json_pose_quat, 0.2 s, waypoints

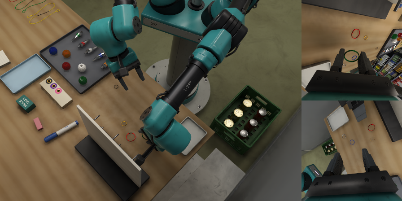R 664 -52 186, 19 52 -83, 77 -60 -20, 54. L 784 59 76, -21 -48 -86, -36 -78 52, 39. Camera 1118 165 972, -45 -15 -88, -38 92 4
{"right": {"position": [0.664, -0.052, 0.186], "rotation": [0.208, -0.873, -0.394, -0.201], "gripper": 0.054}, "left": {"position": [0.784, 0.059, 0.076], "rotation": [0.264, 0.941, -0.204, -0.053], "gripper": 0.039}}

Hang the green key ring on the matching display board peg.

{"right": {"position": [0.664, -0.051, 0.186]}, "left": {"position": [0.771, 0.060, 0.091], "rotation": [0.341, 0.915, -0.202, -0.071], "gripper": 0.029}}
